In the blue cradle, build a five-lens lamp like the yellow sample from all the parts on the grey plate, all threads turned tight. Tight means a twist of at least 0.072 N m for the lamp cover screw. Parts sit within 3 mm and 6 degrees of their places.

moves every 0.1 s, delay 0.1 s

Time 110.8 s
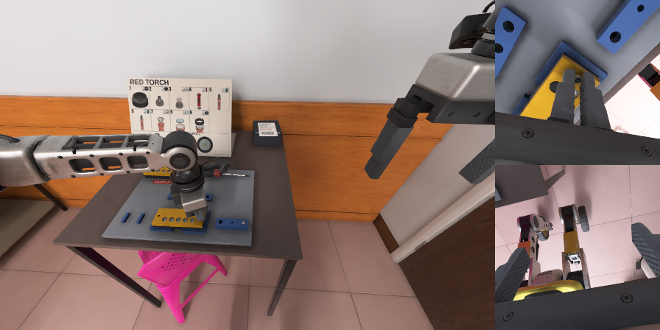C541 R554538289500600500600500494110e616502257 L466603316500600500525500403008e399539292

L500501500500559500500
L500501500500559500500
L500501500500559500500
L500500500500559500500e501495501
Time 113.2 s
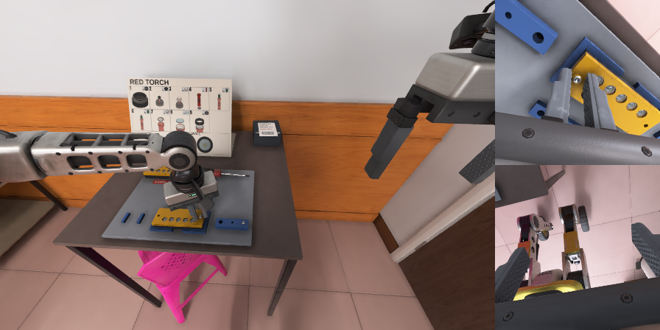C541 R554538289500600500600500494110e616502257 L466603316500600500413500451015e399536293

L500500500500441500500
L500500500500441500500
L500500500500441500500e500501500
L500500500499441500500
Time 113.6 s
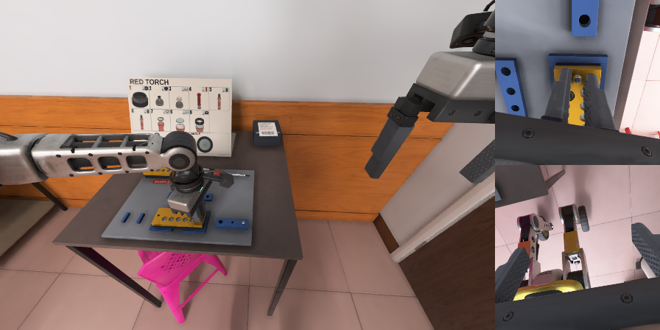C541 R554538289500600500600500494110e616502257 L467603316500600500485500401015e399537292

L500500500499441500500
L500500500500441500500
L500500500500441500500
L500500500500442500500e501502500
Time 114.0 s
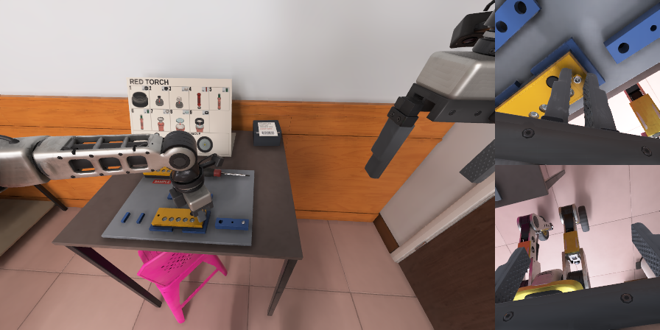C541 R554538289500600500600500494110e616502257 L467603316500600500568500426015e399539292

L500500500500441500500
L500500500500441500500
L500500500500441500500
L500500500500441500500e501503500
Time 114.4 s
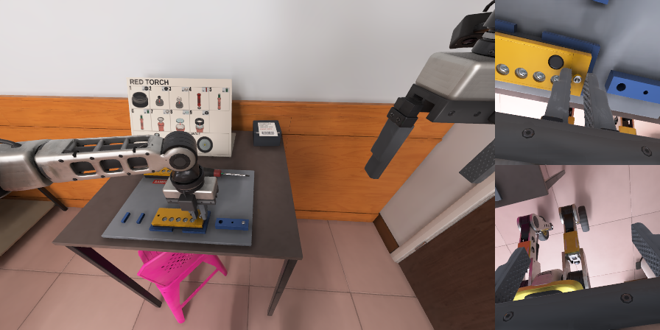C541 R554538289500600500600500494110e616502257 L466603316500600500600500507015e399541292

L500500500500441500500
L500500500500441500500
L500500500500443500500e499503499
L500500500500449500500
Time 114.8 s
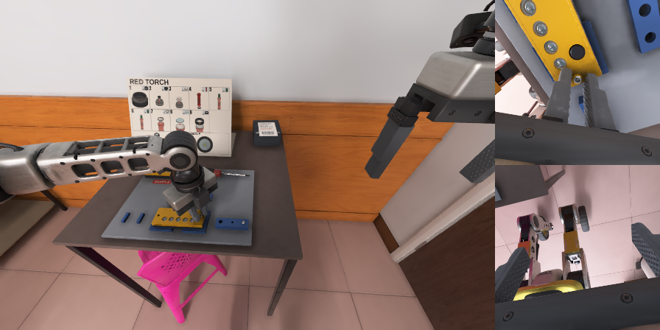C541 R554538289500600500600500494110e616502257 L466603316500600500557500582015e399543291

L500500500500457500500
L500500500500475500500
L500500500500492500500
hold
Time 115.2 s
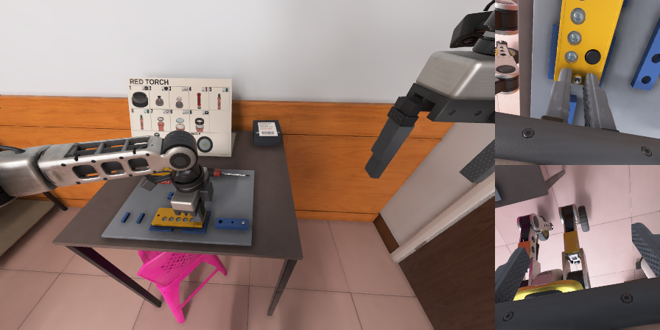C541 R554538289500600500600500494110e616502257 L466603316500600500509500600015e399544291

hold
L500500500500500500485
hold
hold
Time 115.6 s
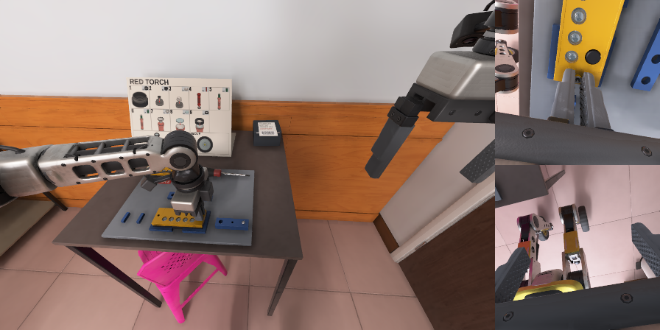C541 R554538289500600500600500494110e616502257 L466603316500600500509500600008e399544291

hold
L500500500500509500500
L500500500500525500500
L500500500500539500500e500495501
L500500500500550500500
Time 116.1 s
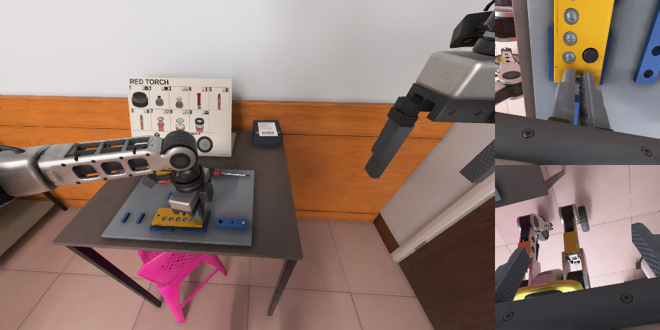C541 R554538289500600500600500494110e616502257 L466603316500600500526500596007e399544291

L500500500500557500500
L500500500500559500500e499493501
L500500500500559500500
L500500500500559500500
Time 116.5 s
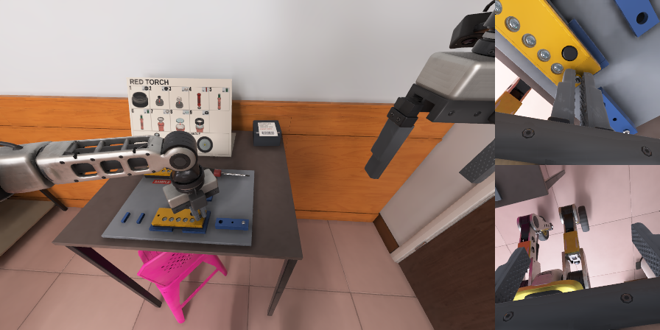C541 R554538289500600500600500494110e616502257 L467603316500600500589500546007e399541292

L500500500500559500500
L500500500500559500500
L500500500500559500500e500494501
L500500500500559500500
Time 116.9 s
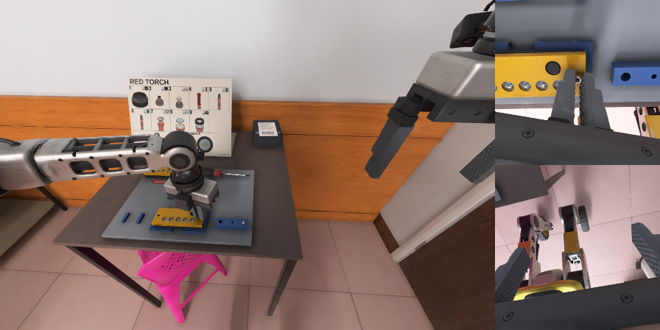C541 R554538289500600500600500494110e616502257 L466603316500600500591500459007e399540292

L500500500500559500500
L500500500500559500500
L500500500500559500500e502493502
L500500500500558500500
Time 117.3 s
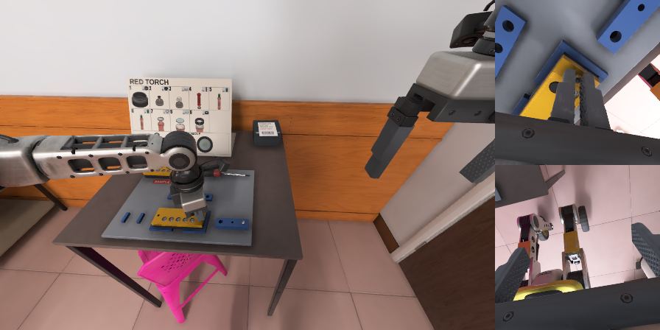C541 R554538289500600500600500494110e616502257 L466603316500600500536500407007e399538292

L500500500500558500500
L500500500500559500500
L500500500500559500500
L500500500500559500500e500493501
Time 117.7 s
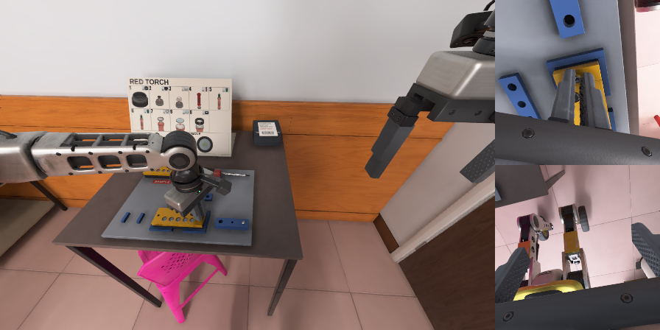C541 R554538289500600500600500494110e616502257 L466603316500600500440500420007e399536293

L500500500500559500500
L500500500500559500500
L500500500500559500500
L500500500500559500500
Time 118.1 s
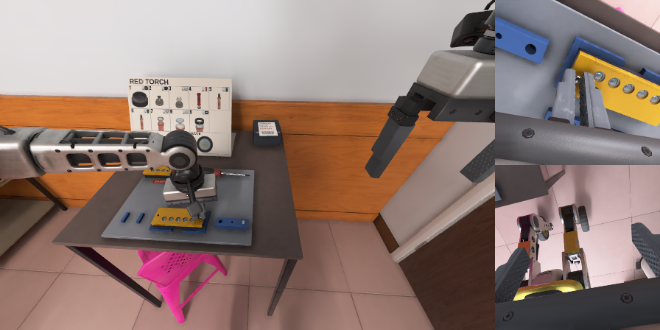C541 R554538289500600500600500494110e616502257 L466603316500600500400500497007e399534293

L500500500500555500500e501495501
L500500500500548500500
L500500500500534500510
L500500500500516500507
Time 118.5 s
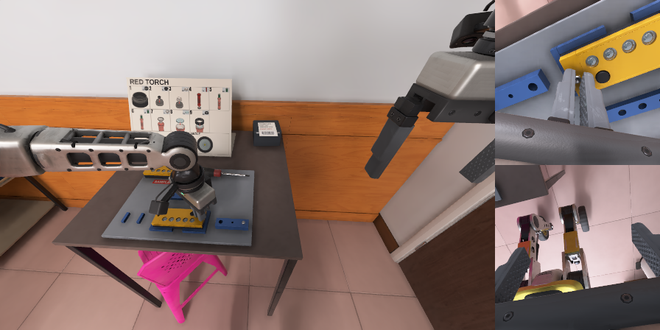C541 R554538289500600500600500494110e616502257 L466603316500600500429500571007e400533293

hold
hold
L500500500500491500500
L500500500500476500500
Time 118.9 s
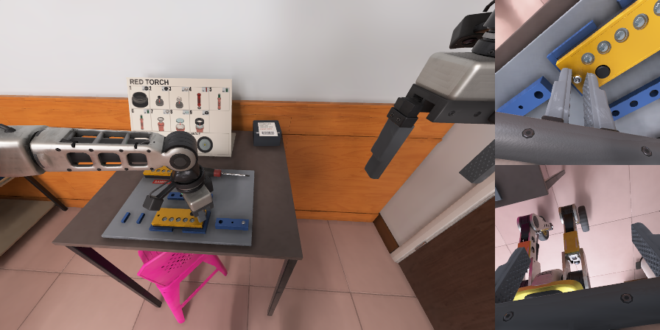C541 R554538289500600500600500494110e616502257 L466603316500600500440500580014e400533293

L500500500500460500500
L500500500500449500500e500500500
L500500500500443500500
L500500500500441500500
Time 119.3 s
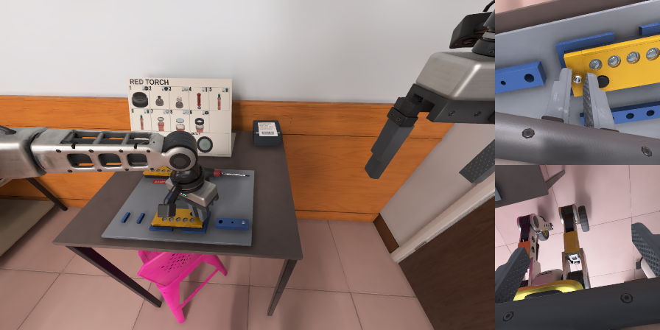C541 R554538289500600500600500494110e616502257 L466603316500600500407500537014e399534293

L500500500500441500500
L500500500500441500500
L500500500500441500500e501502500
L500500500500442500500
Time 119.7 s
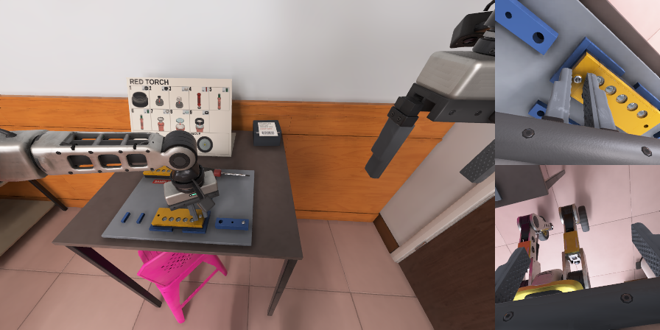C541 R554538289500600500600500494110e616502257 L466603316500600500413500450014e399536293

L500500500500442500500
L500500500500441500500e501503500
L500500500500441500500
L500500500500441500500
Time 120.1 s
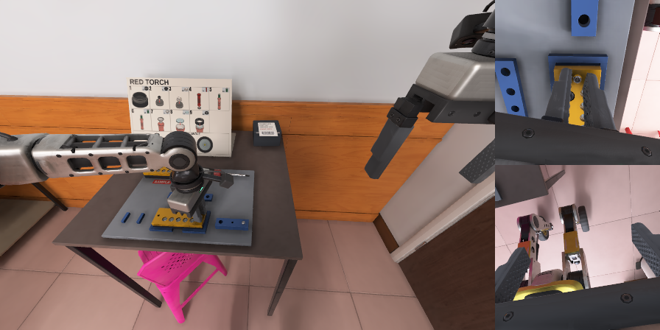C541 R554538289500600500600500494110e616502257 L466603316500600500473500404014e399537292

L500500500499441500500e501504500
L500500500500441500500
L500500500500441500500
L500500500500441500500e501503500
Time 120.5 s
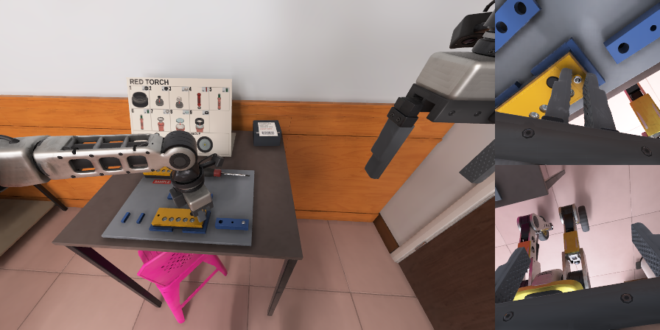C541 R554538289500600500600500494110e616502257 L467603316500600500567500426014e399539292

L500500500500441500500
L500500500500441500500
L500500500500441500500e501503500
L500500500500441500500
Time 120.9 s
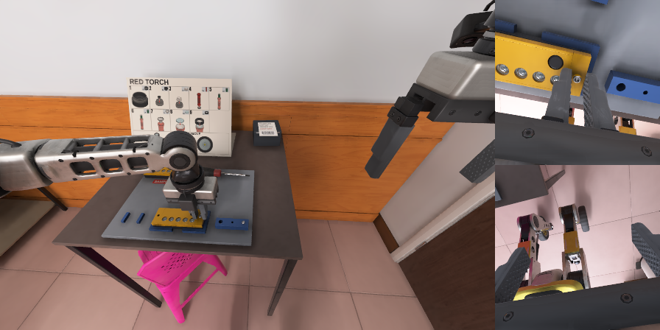C541 R554538289500600500600500494110e616502257 L467603316500600500600500496014e399541292

L500500500500441500500
L500501500500441500500e499503499
L500500500500445500500
L500500500500452500500
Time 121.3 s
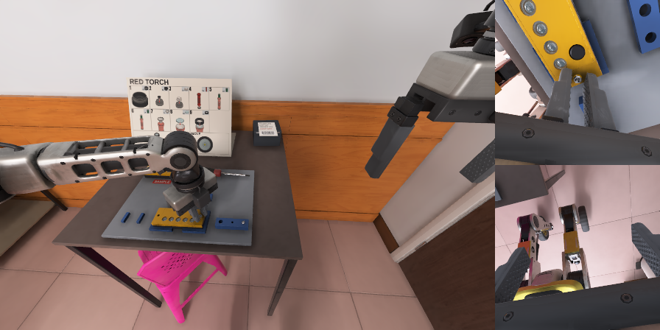C541 R554538289500600500600500494110e616502257 L466603316500600500557500582014e399543292

L500500500500466500500
L500500500500485500500
hold
L500500500500500500500
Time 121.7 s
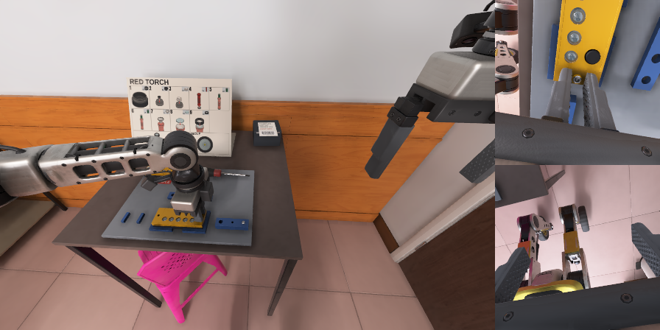C541 R554538289500600500600500494110e616502257 L466603316500600500509500600014e399544291

hold
L500500500500500500486
hold
hold
hold
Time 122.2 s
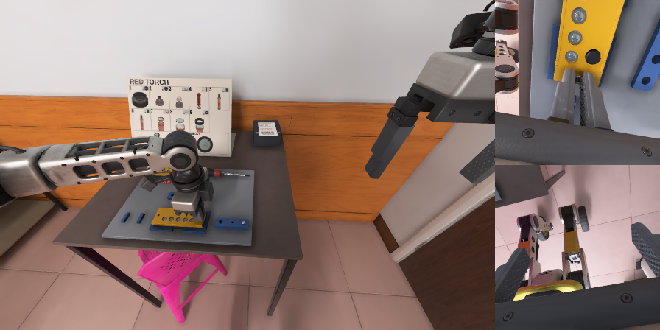C541 R554538289500600500600500494110e616502257 L466603316500600500509500600008e399544291

L500500500500509500500
L500500500500524500500
L500500500500539500500e500495501
L500500500500551500500
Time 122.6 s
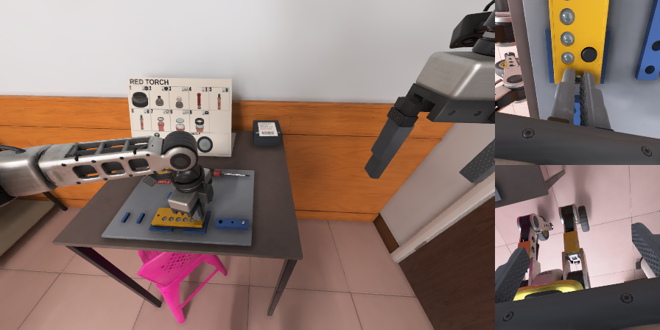C541 R554538289500600500600500494110e616502257 L466603316500600500534500594008e399544291

L500500500500557500500
L500500500500559500500
L500500500500559500500e501492502
L500500500500559500500
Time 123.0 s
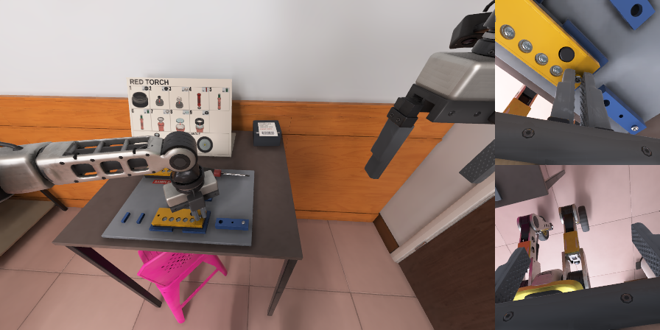C541 R554538289500600500600500494110e616502257 L467603316500600500593500536008e399542292

L500500500500559500500
L500500500500558500500
L500500500500558500500
L500500500500559501500e501494502
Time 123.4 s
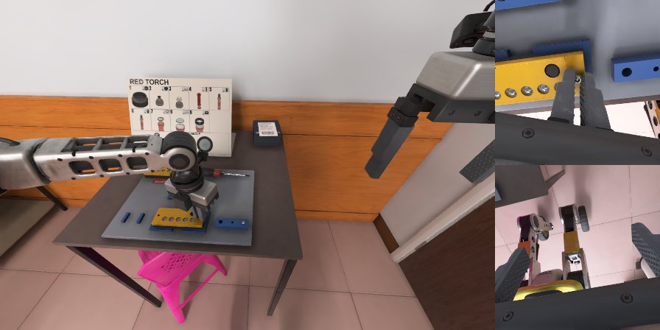C541 R554538289500600500600500494110e616502257 L467603316501600500587500450008e399540292

L500500500500559501500
L500500500500559500500
L500500500500559500500
L500500500500559500500e500493501
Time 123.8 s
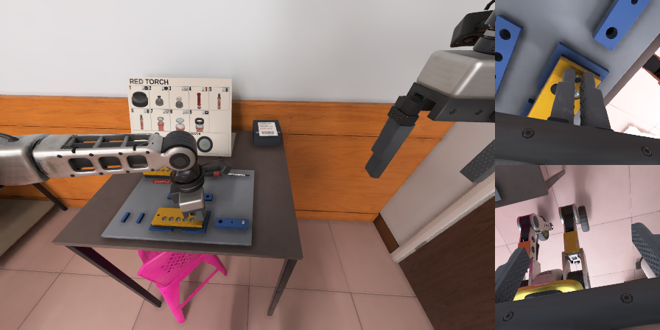C541 R554538289500600500600500494110e616502257 L466603316500600500515500401008e399538292

L500500500500559500500
L500500500500559500500
L500500500500559500500
L500500500500559500500
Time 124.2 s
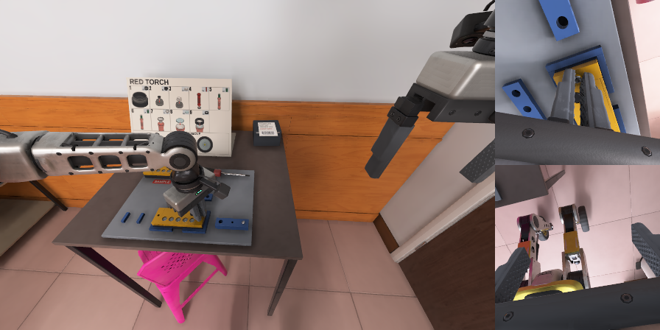C541 R554538289500600500600500494110e616502257 L466603316500600500432500427008e399536293

L500500500500559500500e501495501
L500500500500559500500
L500500500500559500500
L500500500500559500500
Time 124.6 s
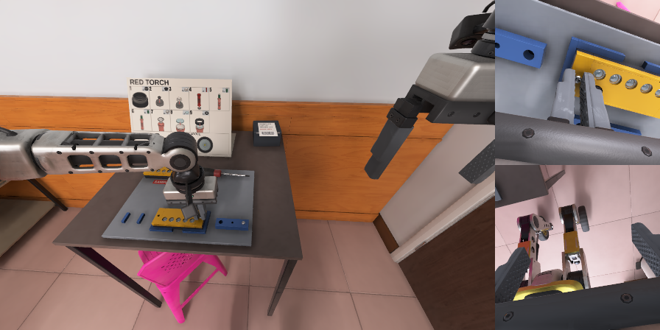C541 R554538289500600500600500494110e616502257 L466604316500600500400500508008e399535293

L500500500500555500500e501496501
L500500500500548500500
L500500500500534500510
L500500500500516500507
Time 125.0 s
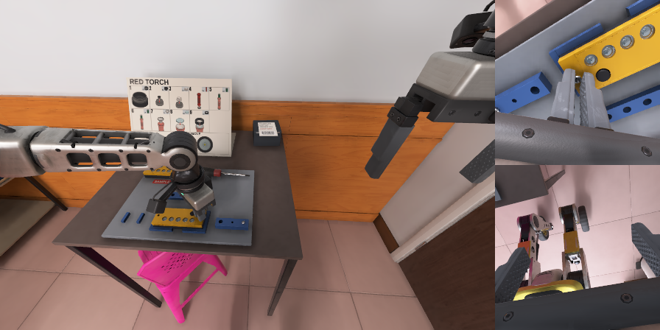C541 R554538289500600500600500494110e616502257 L466603316500600500434500575008e400534293

hold
hold
L500500500500491500500
L500500500500475500500
